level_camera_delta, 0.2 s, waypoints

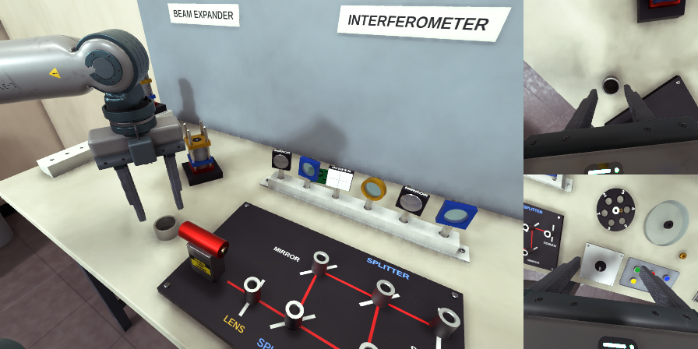R 466 157 53, 0 100 0, 92 0 -39, 128. L -194 327 361, 0 100 0, 88 0 47, 58. Base. Head 23 35. Camera 397, 0 57 82, 100 0 0

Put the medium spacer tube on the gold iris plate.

R500500500 L501507500500500500500 B500500500
